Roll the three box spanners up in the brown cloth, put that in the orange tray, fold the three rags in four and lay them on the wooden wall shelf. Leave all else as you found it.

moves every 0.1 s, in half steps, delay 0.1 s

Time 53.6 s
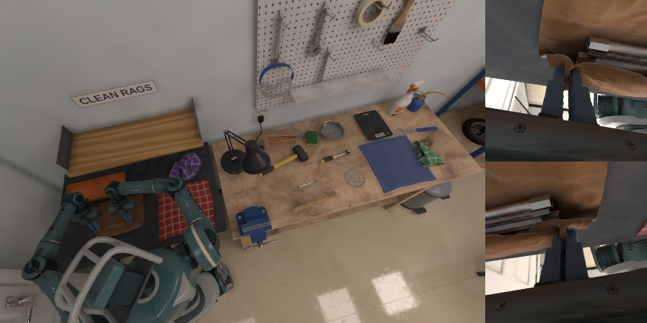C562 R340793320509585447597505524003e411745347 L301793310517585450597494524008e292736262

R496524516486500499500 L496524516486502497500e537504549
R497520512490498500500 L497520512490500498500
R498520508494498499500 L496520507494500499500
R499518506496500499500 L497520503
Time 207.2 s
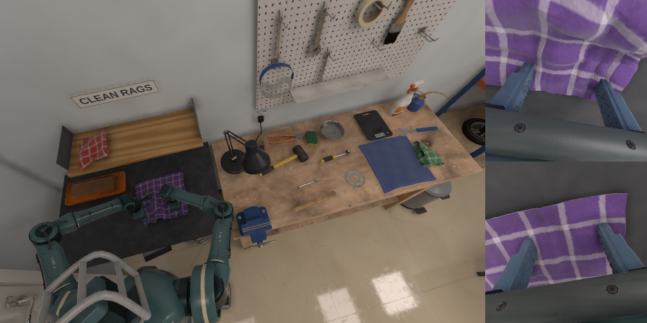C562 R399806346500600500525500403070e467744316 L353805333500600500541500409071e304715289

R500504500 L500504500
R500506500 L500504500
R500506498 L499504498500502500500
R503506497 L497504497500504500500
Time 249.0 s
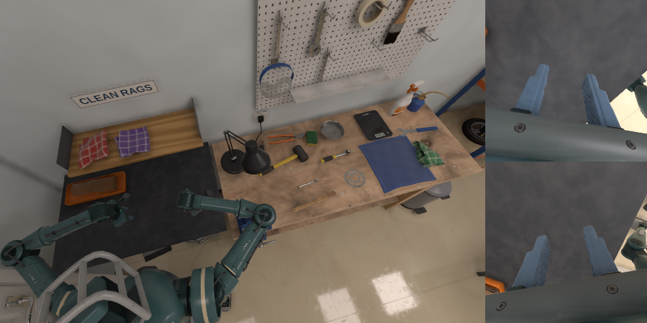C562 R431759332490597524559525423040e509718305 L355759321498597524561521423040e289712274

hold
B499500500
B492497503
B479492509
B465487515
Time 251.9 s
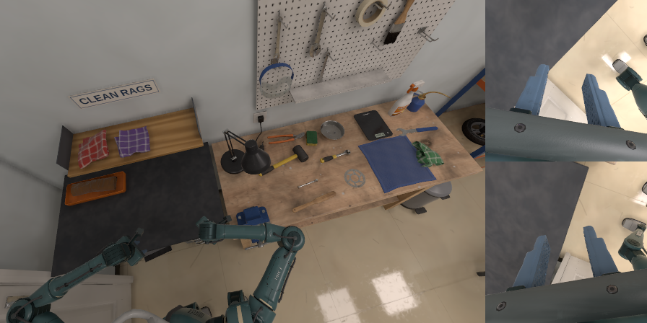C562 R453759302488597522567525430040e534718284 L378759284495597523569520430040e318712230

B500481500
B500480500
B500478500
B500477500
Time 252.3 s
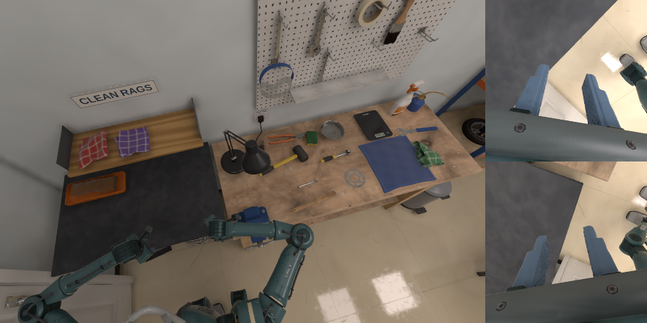C562 R461759304488597522567525430040e542718286 L387759286495597523569520430040e326712232

B500476500
B500475500
B500474500
B500474500
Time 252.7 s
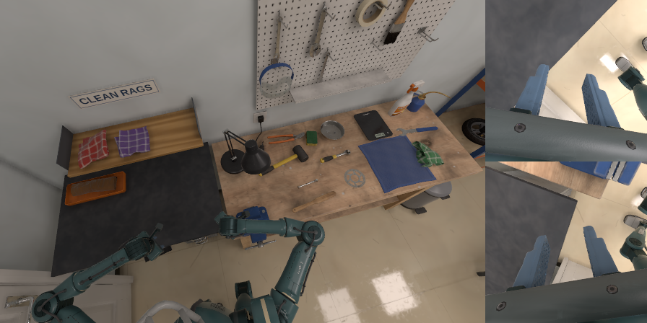C562 R473759307488597522567525430040e555718290 L398759289495597523569520430040e339712235

B500473500
B500472500
B500471500
B500470499
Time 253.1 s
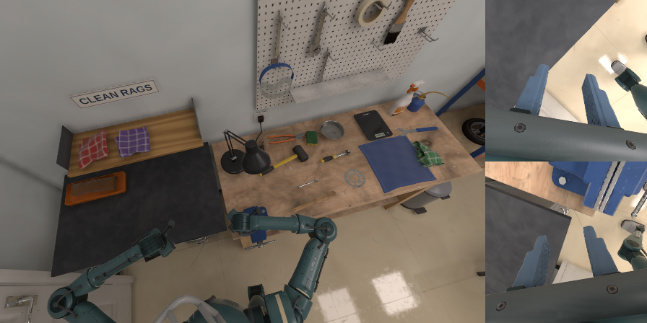C562 R483759310488597522567525430040e564718292 L408759291495597523569520430040e348712238

B500469499
B500469500
B500468500
B500467500
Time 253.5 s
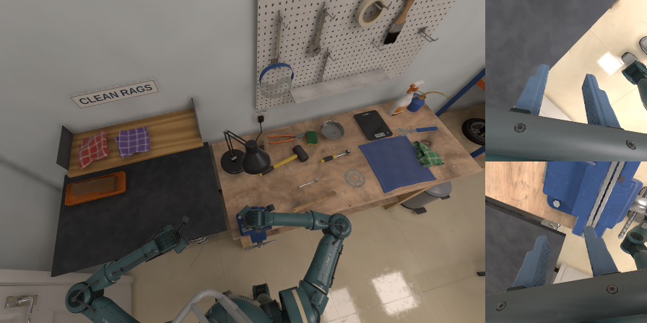C562 R497759313488597522567525430040e577718295 L422759295495597523569520430040e361712241

B500466500
B500465500
B500465500
B500465500
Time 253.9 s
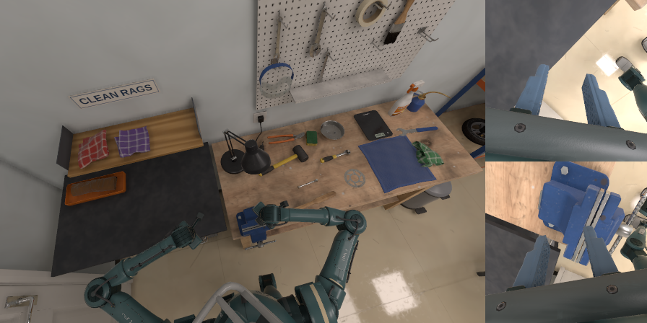C562 R511759317488597522567525430040e592718298 L436759298495597523569520430040e376712245

B500464500
B500463500
B500463500
B500462500
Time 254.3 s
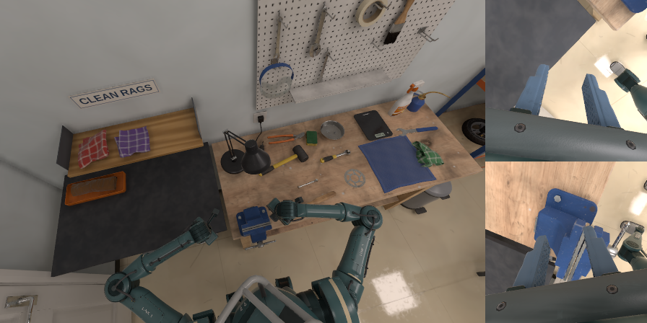C562 R527759320488597522567525430040e607718302 L452759302495597523569520430040e391712248

B500462500
B500461500
B500461499
B500461499
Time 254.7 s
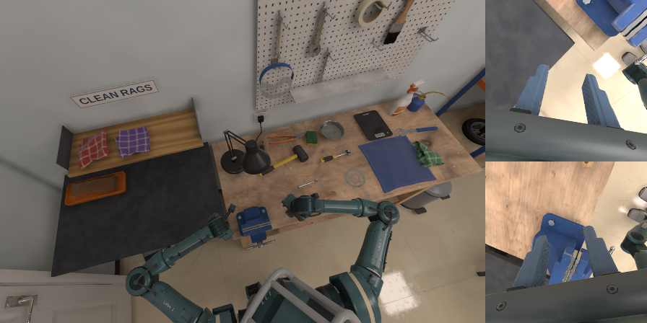C562 R543759324488597522567525430040e623718306 L468759306495597523569520430040e408712252

B500461500
B500460500
B500459500
B500459500
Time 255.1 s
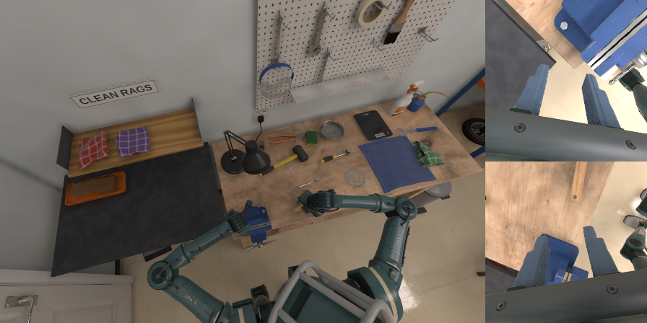C562 R562759329488597522567525430040e645718311 L487759311495597523568520430040e429712258

B500460500
B500460500
B500459500
B500459500
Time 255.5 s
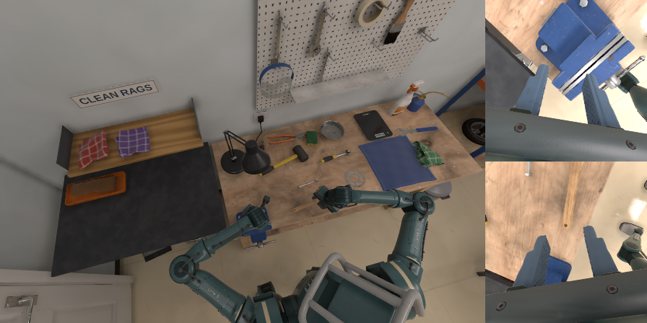C562 R580759333488597522567525430040e662718316 L505759315495597523568520430040e447712262

B500458500
B500459500
B500459500
B500459500
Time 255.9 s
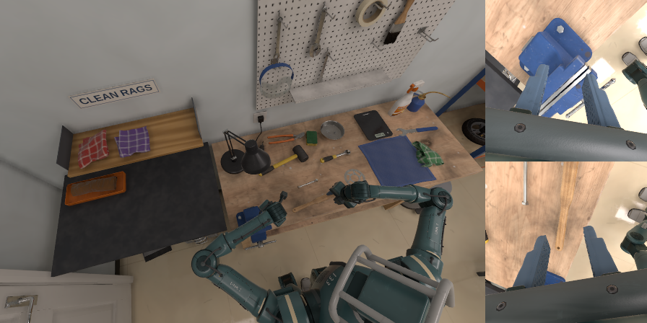C562 R595759337488597522567525430040e676718319 L520759319495597523568520430040e460712265

B500459499
B500459499
B500459500
B500460500
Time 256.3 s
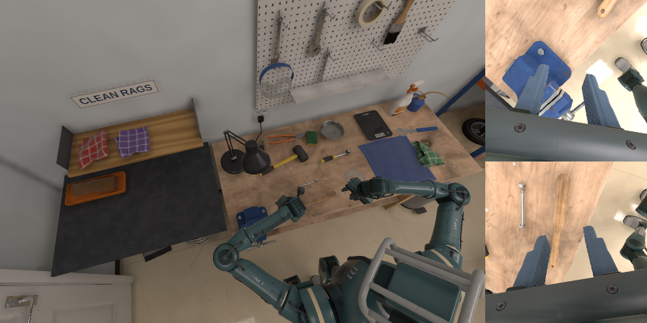C562 R613759341488597522567525430040e694718323 L538759323495597523568520430040e478712270

B500460500
B500460500
B500460500
B500461500
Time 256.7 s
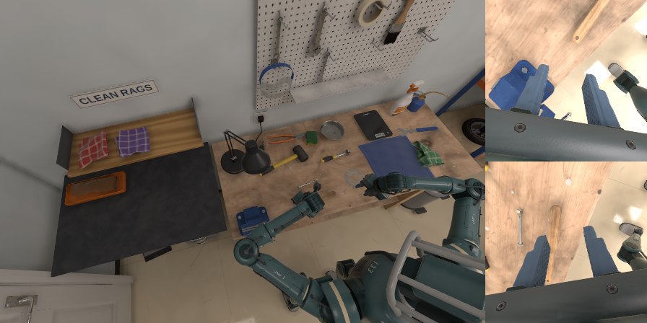C562 R630759346488597522567525430040e711718327 L556759327495597523568520430040e495712274

B500461500
B500461500
B500461500
B500462500
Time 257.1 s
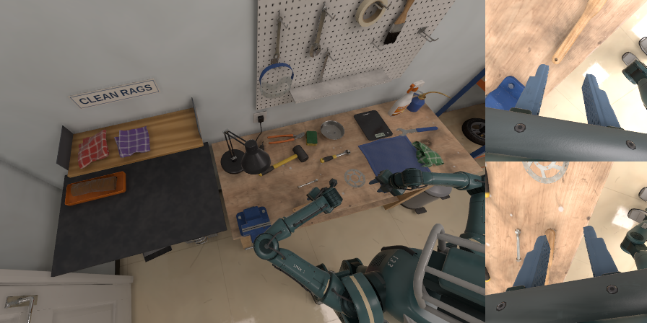C562 R647759350488597522567525430040e728718331 L572759331495597523568520430040e512712278

B500463500
B500464500
B500464499
B500464499
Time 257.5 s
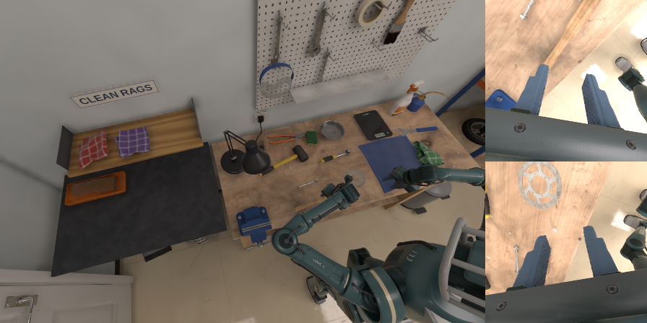C562 R663759354488597522567525430040e744718335 L588759335495597523568520430040e528712282

B500464500
B500465500
B500466500
B500467500
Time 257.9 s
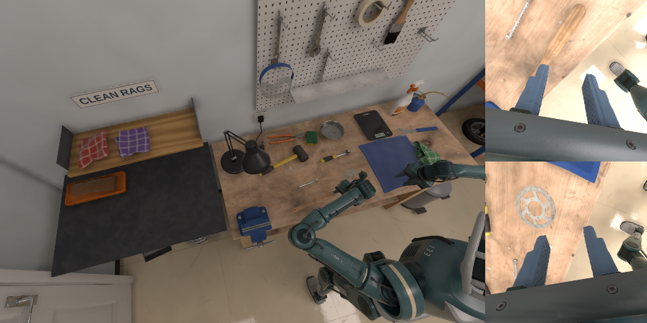C562 R679759357488597522567525430040e759718339 L604759339495597523568520430040e543712286

B500468500
B500469500
B500469500
B500469500
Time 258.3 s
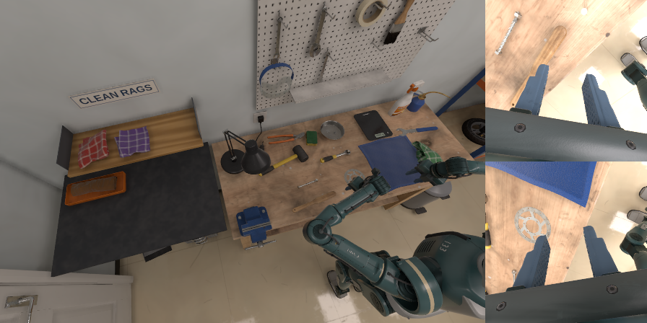C562 R693759361488597522567525430040e773718342 L618759343495597523568520430040e557712289

B500470500
B500472500
B500473500
B500473500
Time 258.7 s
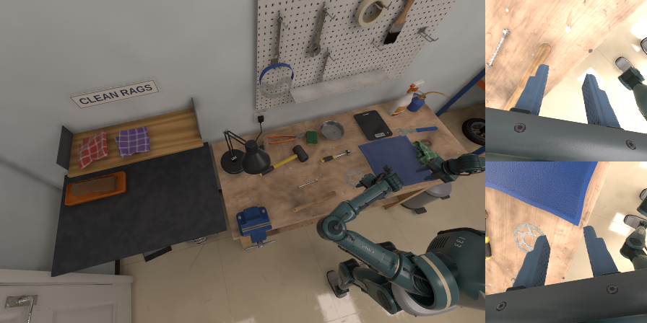C562 R707759364488597522567525430040e789718346 L632759346495597523568520430040e573712293

B500474500
B500475500
B500476500
B500477500
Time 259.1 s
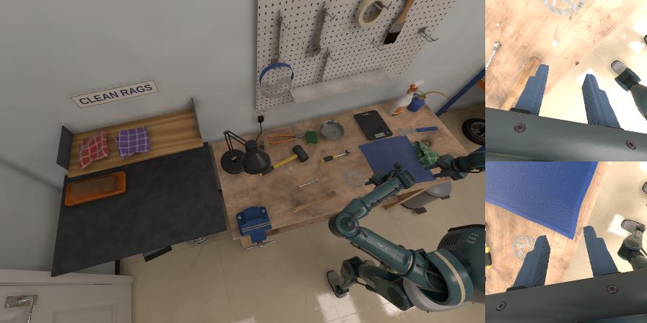C562 R717759366488597522567525430040e797718348 L642759348495597523568520430040e581712295

B500478499
B500479499
B500480500
B500481500
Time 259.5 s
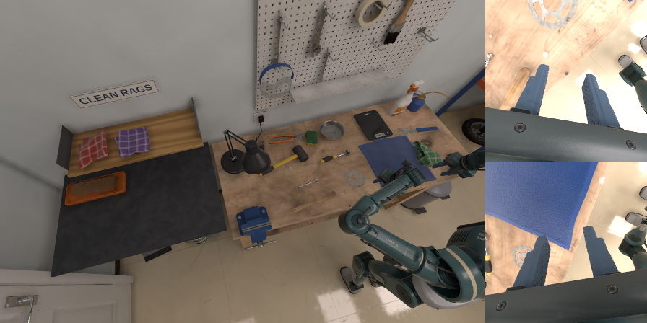C562 R727759369488597522567525430040e807718350 L652759351495597523568520430040e591712297

B500482500
B500483500
B500484500
B500485500
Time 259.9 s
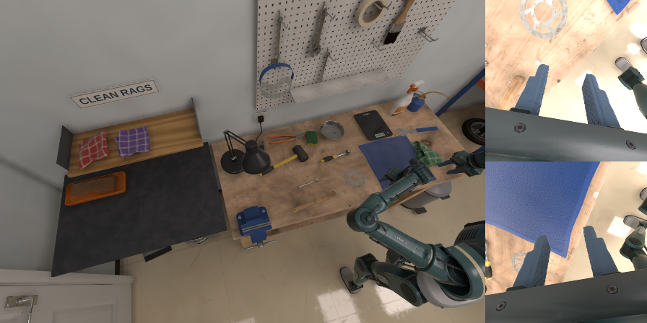C562 R735759371488597522567525430040e816718352 L660759353495597523568520430040e600712300

B500487500
B500488500
B500489500
B500490500
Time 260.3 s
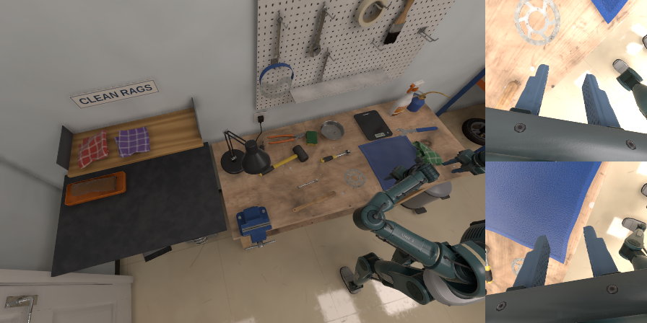C562 R741759372488597522567525430040e822718354 L666759354495597523568520430040e606712301

B500491500
B500492500
B500493500
B500494500
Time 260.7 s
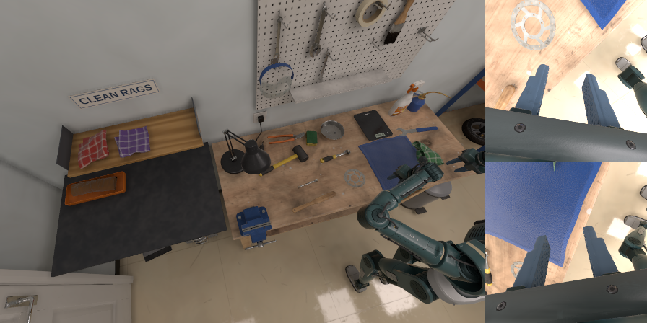C562 R744759373488597522567525430040e825718354 L669759355495597523568520430040e608712302

B500495500
hold
B500498500
hold
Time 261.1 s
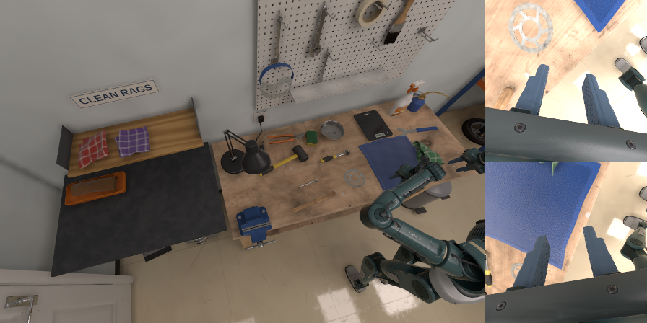C562 R746759373488597522567525430040e827718355 L671759355495597523568520430040e611712302

hold
hold
hold
R504502501502496499505 L503502503500500500496
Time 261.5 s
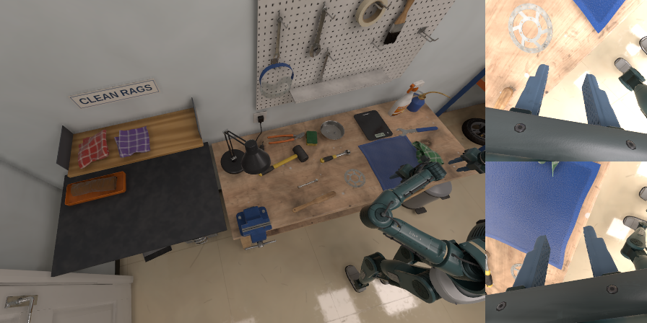C562 R747759373488597522567525430040e827718355 L672759356495597523568520430040e611712302

R507504504503490497500 L509504504500502498500
R513508507505484495500 L516506508499504496500
R516510510510478492500 L521508514499506496500
R519512513513472491500 L530510520500508494500
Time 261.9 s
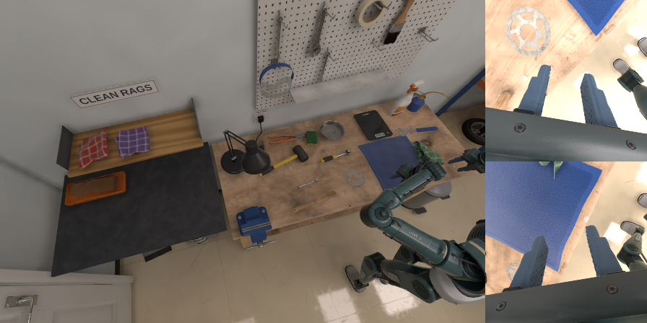C562 R748760374488596524572525435045e828719354 L673760357497597523567519429036e611713303

R521512514513470491500 L535514523500508492500
R522512512511470490500 L539516524500508492500
R520512511511472490500 L539514524502508492500
R519512513513472491500 L539514524502510492500
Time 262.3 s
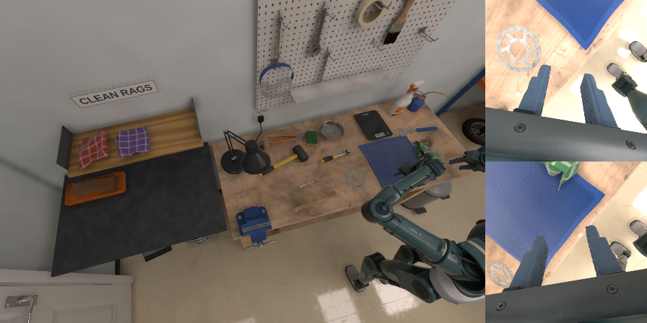C562 R753763377489595530586524455045e832720351 L681763361504597523564515425036e615715309

R521512514513472491500 L539516524500510492500
R520512511511470490500 L539516524500508492500
R520512511511472490500 L541516525500508492500
R519512513513472491500 L539514524500510492500
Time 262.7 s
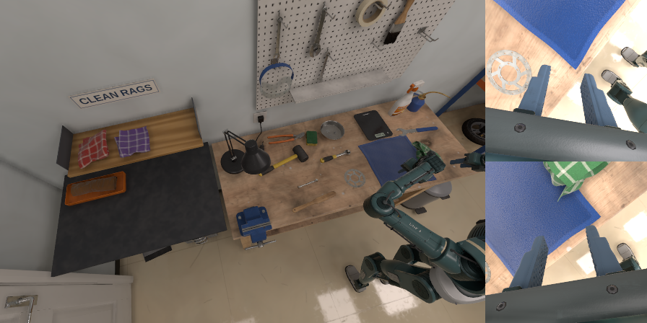C562 R757765380489593536595520477045e837721348 L690766367511597522560512421036e620718314

R519510513513472491500 L539514524500510492500e521508522
R520510511513472491500 L539514524500510492500e524508520
R520512511511470490500 L539514524500508492500e522510520
R520512511511470490500 L539516524500508492500
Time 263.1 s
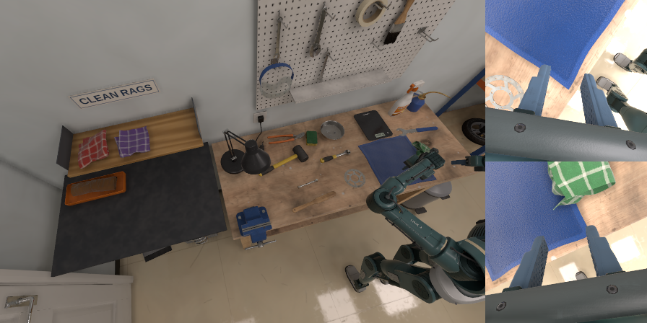C562 R761768382487590541599514500045e842721344 L699769372519596521554508416036e625720319

R519512513513472491500 L539516524500510492500
R517512513513472491500 L541514525500510490500
R518514511513472489500 L540516522500508490500
R515516508514474487500 L538520522502508490500
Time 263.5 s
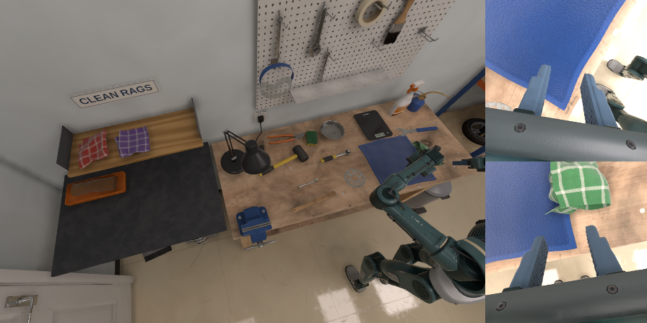C562 R766771385484587546597506523045e846723338 L707772377527594519548504413036e631724324

R509520506514474487500e507500489 L536522521502510492500
R504522507514476485500e505498495 L534524521502510492500
R504524507514476485500 L534528521502510490500
R503524505514476485500 L534530519502510490500
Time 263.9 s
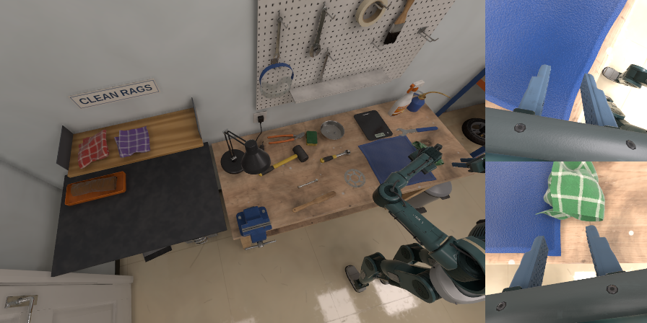C562 R768775387483584551591493542045e849723336 L716777382534592518542502409036e636728327

R505524505516476485500 L534526519505510489500
R505524505516476484500 L532528518505510489500
R503524505515476483500 L532528518502508490500
R503522505514476485500 L534528519502508490500
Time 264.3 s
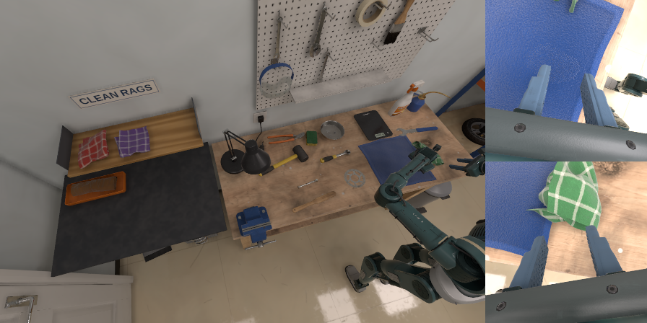C562 R769780388483580558579477556045e849725335 L723783386543589517535501406036e641734329

R505522505516476485500 L534528519502510490500
R503524505516476485500 L532528518502510490500
R503524505514476485500 L531528518502508490500
R503522505514476485500 L525524515502508492500
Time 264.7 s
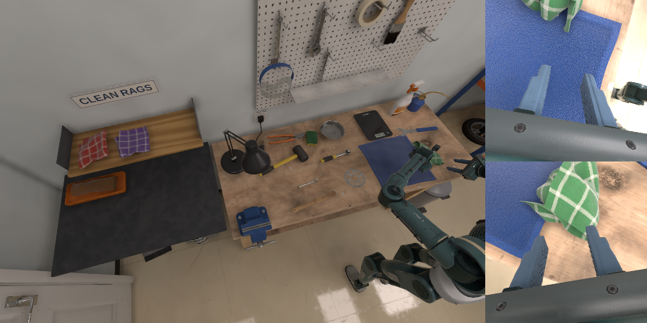C562 R770786389480575564562459567045e850727333 L732790391551585515528500404036e650741331

R501520504514478487500 L522516512503506495500
R501516504511484490500 L515512508503504497500
R501510502506490493500 L509508506501502496500
R502504500503496497500
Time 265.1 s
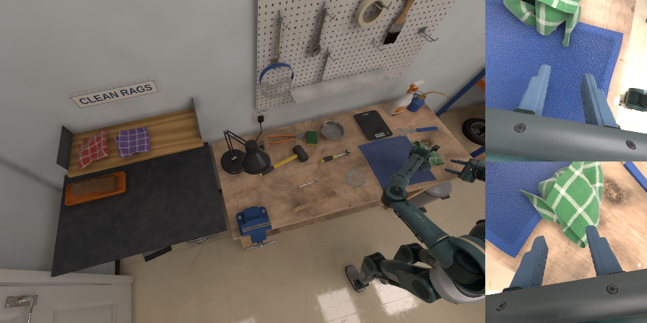C562 R770790390478571567549449571045e851728333 L736794393555582514524500403036e653744331

hold
R500500500
hold
L500500500500500500484
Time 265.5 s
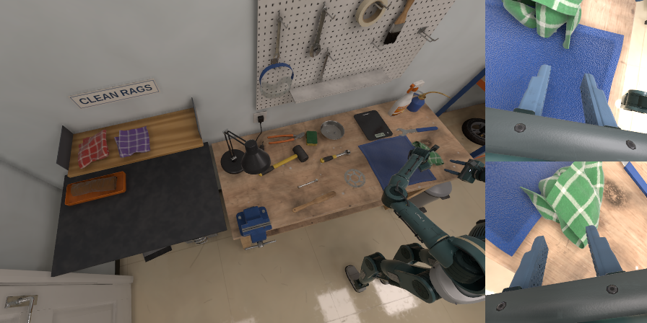C562 R770790390477571567547447571045e851728332 L736794394556582514524500403036e654744331

L506502501
L512504501
L522510503500500498500
L530514505
